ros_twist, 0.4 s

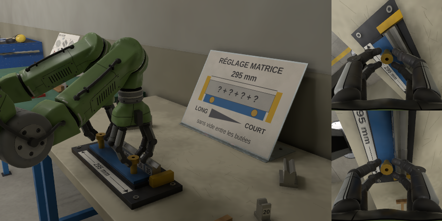R 449 -77 78, 0 0 -100, 99 -11 0, 22, tips 18 -19 147, 18 19 147, -18 19 146, -18 -19 147. L 448 123 78, 0 0 -100, 81 -58 0, 22, tips 18 19 146, 18 -19 146, -18 -19 146, -18 19 146. Base. Camera 80 -773 441, 53 79 -29, 83 -56 -1

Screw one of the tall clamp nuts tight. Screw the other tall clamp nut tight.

right_twist: {linear: {x: 0.000, y: 0.000, z: 0.004}, angular: {x: -0.01, y: -0.01, z: 1.83}}
right_gripper: {position: 0.022}
right_thumb: {thumb_x: 0.000, thumb_y: 0.000, thumb_z: 0.000}
right_index: {index_x: 0.000, index_y: 0.000, index_z: 0.000}
right_middle: {middle_x: 0.000, middle_y: 0.000, middle_z: 0.000}
right_ring: {ring_x: 0.000, ring_y: 0.000, ring_z: 0.000}
left_twist: {linear: {x: 0.000, y: 0.001, z: 0.003}, angular: {x: 0.00, y: 0.00, z: 1.85}}
left_gripper: {position: 0.022}
left_thumb: {thumb_x: 0.000, thumb_y: 0.000, thumb_z: 0.000}
left_index: {index_x: 0.000, index_y: 0.000, index_z: 0.000}
left_middle: {middle_x: 0.000, middle_y: 0.000, middle_z: 0.000}
left_ring: {ring_x: 0.000, ring_y: 0.000, ring_z: 0.000}
cmd_vel: {linear: {x: 0.000, y: 0.000}, angular: {z: 0.000}}
